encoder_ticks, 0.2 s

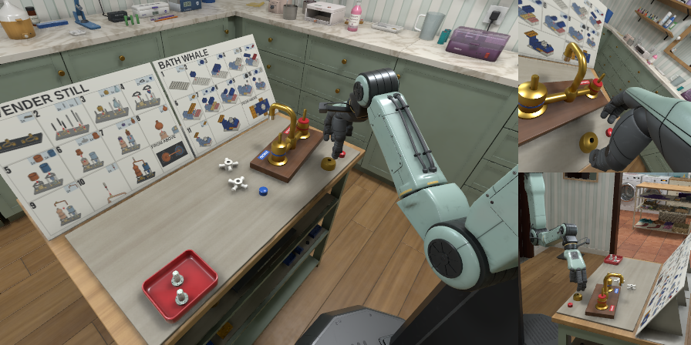R joints 88 2 115 -10 -81 16, 80 -496 92, 0 -1 -100, -26 -96 0, 66, tips 19 14 148, 31 99 150, 8 98 150, -13 48 80. Torso joints 631. Base. Camera 466 115 561, -20 -73 -65, -97 23 4
3050,2068,3358,1931,1126,2226,66,19,14,148,31,99,150,8,98,150,-13,48,80,631,0,0,2048

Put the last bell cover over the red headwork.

3050,2064,3347,1929,1138,2230,66,19,14,148,31,98,150,8,98,150,-13,49,79,631,0,0,2048
